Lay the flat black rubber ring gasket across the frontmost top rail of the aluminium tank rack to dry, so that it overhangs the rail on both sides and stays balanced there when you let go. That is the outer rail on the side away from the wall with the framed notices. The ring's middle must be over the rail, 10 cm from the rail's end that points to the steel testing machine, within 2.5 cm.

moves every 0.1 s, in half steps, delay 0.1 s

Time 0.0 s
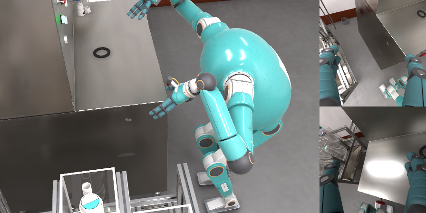C544 R474760672436555447465541584126t500425646i512574647m488574647e528785748 L502772537434567534539491592126t500575645i512426647m488426647e571785475

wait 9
R498502500t500501500i500499500m500499500
R493508505t500509500i500491500m500491500
R484518511502502498500t500512500i500488500m500488500
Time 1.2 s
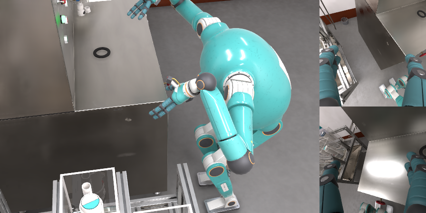C544 R474760672436555447465541584126t500425646i512573647m488573647e528785748 L502772537434567534539491592126t500575645i512426647m488426647e571785475

R475528517504504497500t500511500i500489500m500489500
R467534522506504497500t500508499i500490499m500490499
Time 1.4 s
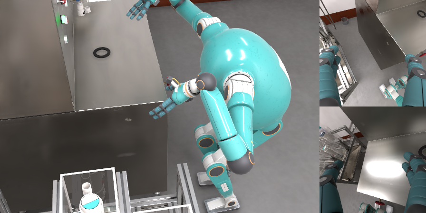C544 R472763674436556448466541585111t500435646i512563647m488563647e529788748 L502772537434567534539491592126t500575645i512426647m488426647e571785475

R462540527507506495500t500506500i500489500m500489500
R457546530509508494500t500506500i500489500m500489500
